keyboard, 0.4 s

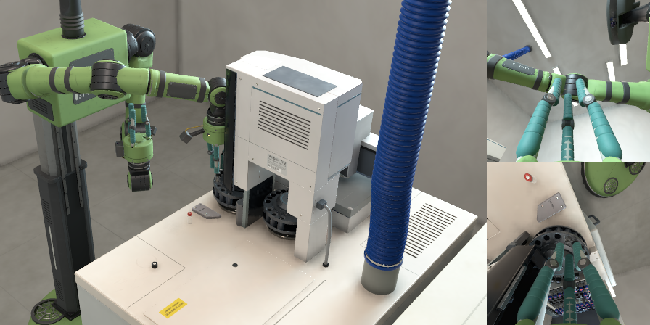R -38 977 1522, 0 100 0, -81 -1 58, 18. L -264 833 1565, 0 -100 0, -71 0 71, 27. Camera 1096, 2 53 85, 100 -4 0

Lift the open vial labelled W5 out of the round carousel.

R> d1 f9 s2
